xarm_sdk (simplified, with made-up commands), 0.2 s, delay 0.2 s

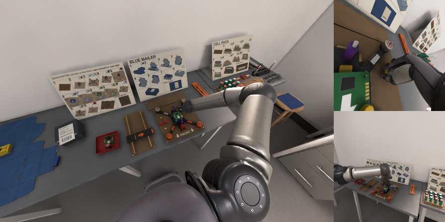R 485 -333 14, 0 0 -100, 71 -70 0, 4, tips 13 31 104, 20 49 105, 5 47 105, -8 35 48. Base. Head -22 55. Camera 118 -29 664, 53 -21 -82, -38 -93 0
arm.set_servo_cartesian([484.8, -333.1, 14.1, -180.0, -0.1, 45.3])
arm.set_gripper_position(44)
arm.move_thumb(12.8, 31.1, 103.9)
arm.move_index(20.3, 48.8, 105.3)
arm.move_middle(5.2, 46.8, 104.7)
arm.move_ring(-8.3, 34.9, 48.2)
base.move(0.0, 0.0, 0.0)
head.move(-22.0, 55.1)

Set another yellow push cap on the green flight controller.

arm.set_servo_cartesian([483.0, -315.1, 68.2, -180.0, -0.2, 45.2])
arm.set_gripper_position(0)
arm.move_thumb(13.7, 42.8, 99.7)
arm.move_index(18.8, 42.3, 103.1)
arm.move_middle(4.8, 42.4, 102.0)
arm.move_ring(-8.3, 35.0, 48.1)
